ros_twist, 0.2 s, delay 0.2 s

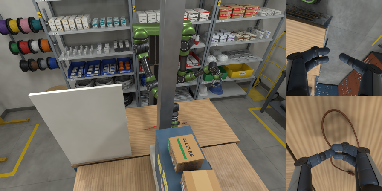R 710 -47 37, -2 0 -100, -100 4 2, 0, tips 0 -7 128, 12 2 130, -12 2 130. L 304 522 152, 22 4 -97, -17 98 0, 22, tips 0 20 130, 12 -19 131, -12 -19 130. Base. Camera 1509 -368 1113, -78 8 -63, 13 99 -3

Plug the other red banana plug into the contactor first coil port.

right_twist: {linear: {x: 0.001, y: -0.001, z: -0.020}, angular: {x: 0.00, y: 0.00, z: 0.00}}
right_gripper: {position: 0.000}
right_thumb: {thumb_x: 0.000, thumb_y: 0.000, thumb_z: 0.000}
right_index: {index_x: 0.000, index_y: 0.000, index_z: 0.000}
right_middle: {middle_x: 0.000, middle_y: 0.000, middle_z: 0.000}
left_twist: {linear: {x: 0.000, y: 0.000, z: 0.000}, angular: {x: 0.00, y: 0.00, z: 0.00}}
left_gripper: {position: 0.022}
left_thumb: {thumb_x: 0.000, thumb_y: 0.000, thumb_z: 0.000}
left_index: {index_x: 0.000, index_y: 0.000, index_z: 0.000}
left_middle: {middle_x: 0.000, middle_y: 0.000, middle_z: 0.000}
cmd_vel: {linear: {x: 0.000, y: 0.000}, angular: {z: 0.00}}
